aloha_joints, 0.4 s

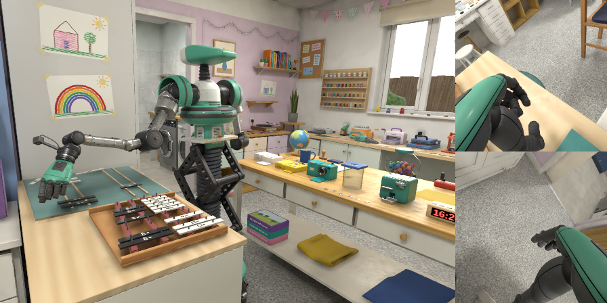R joints -15 8 0 138 0 -97 0, 316 -242 64, -24 -14 -96, 97 1 -24, 96, tips 15 -12 123, 21 106 124, 4 106 125, -13 107 122, -28 104 102. L joints -18 36 99 64 -4 -68 55, -136 857 80, 16 20 -97, 80 -60 0, 15, tips 17 -26 107, 17 -68 108, 7 -44 74, -10 -40 66, -21 -40 59. Torso joints 322. Base. Camera -1147 1138 442, 64 -74 -20, -75 -66 3
[-0.323, 0.636, 1.733, 1.113, -0.065, -1.189, 0.967, 0.15, 0.017, -0.026, 0.107, 0.017, -0.068, 0.108, 0.007, -0.044, 0.074, -0.010, -0.040, 0.066, -0.021, -0.040, 0.059, -0.261, 0.135, 0.002, 2.414, -0.002, -1.697, -0.008, 1.00, 0.015, -0.012, 0.123, 0.021, 0.106, 0.124, 0.004, 0.106, 0.125, -0.013, 0.107, 0.122, -0.028, 0.104, 0.102, 0.322, 0.000, 0.000, 0.000]

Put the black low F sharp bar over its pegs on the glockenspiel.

[-0.305, 0.610, 1.718, 1.162, -0.084, -1.217, 0.992, 0.18, 0.017, -0.024, 0.107, 0.017, -0.069, 0.108, 0.007, -0.043, 0.074, -0.010, -0.041, 0.065, -0.021, -0.040, 0.059, -0.261, 0.136, 0.003, 2.414, -0.001, -1.697, -0.008, 1.00, 0.015, -0.012, 0.123, 0.021, 0.106, 0.124, 0.004, 0.106, 0.125, -0.013, 0.107, 0.122, -0.028, 0.104, 0.102, 0.322, 0.000, 0.000, 0.001]
